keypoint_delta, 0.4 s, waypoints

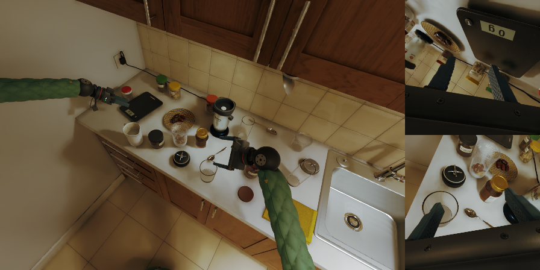R 107 652 411, -67 56 49, 21 -49 85, 102. L -390 735 764, 80 58 14, -41 36 84, 56. Base. Camera 832, 4 80 60, 100 -5 0

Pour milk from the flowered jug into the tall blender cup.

R500500500499500500499500500 L496505487531491442467513421 B500500500
